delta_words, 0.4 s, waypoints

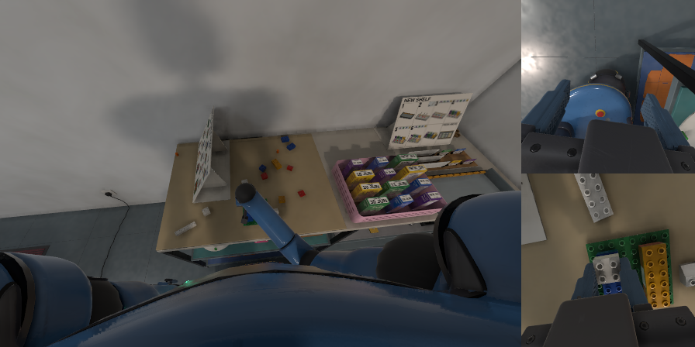R -59 772 335, -2 97 26, 99 0 11, 30. L -459 1080 -31, 0 100 0, 6 0 100, 94. Base. Camera 1681, 0 84 54, 100 0 0

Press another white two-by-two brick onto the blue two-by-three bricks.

R down 8 close 11 L right 0 B500500500
